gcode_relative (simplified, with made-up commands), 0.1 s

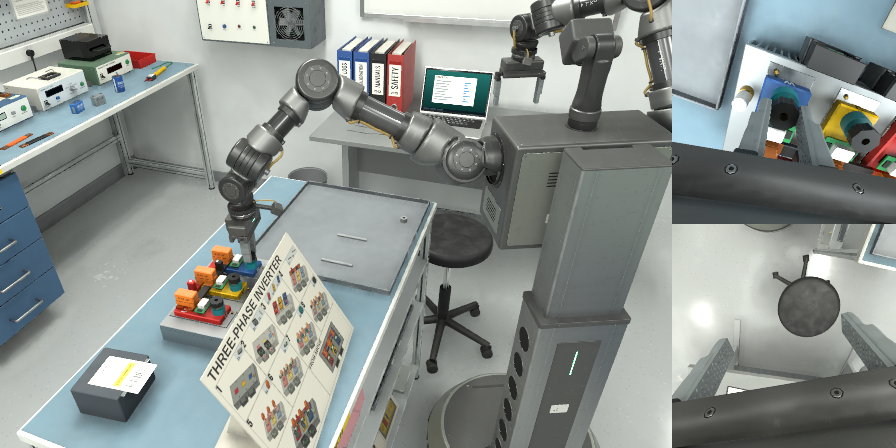R 456 -4 348, 0 0 -100, 0 100 0, 110. L 80 782 111, 1 -1 -100, -97 23 -1, 26. Base. Camera -1037 593 928, 83 -3 -55, -5 -100 -3

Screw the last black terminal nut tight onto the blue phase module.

T2 G91 G1 X0.0 Y0.0 Z0.0 A0.0 B0.0 C-3.2 S37.0
